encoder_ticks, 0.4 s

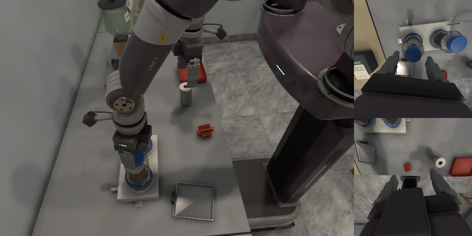R joints -24 18 29 109 -2 19 15, 378 -49 274, 7 2 -100, 20 -98 0, 88. L joints 0 48 18 80 5 28 159, 543 180 210, 11 -4 -99, -29 -96 0, 70. Torso joints 857. Base. Camera 431 506 709, -1 -65 -76, -100 8 -5
1772,2256,2380,3294,2021,2260,2217,88,2046,2596,2254,2957,2099,2364,3860,70,857,0,0,2048

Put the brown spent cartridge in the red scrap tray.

1772,2255,2380,3294,2020,2260,2217,88,2047,2644,2259,2924,2114,2341,3846,70,857,0,0,2048
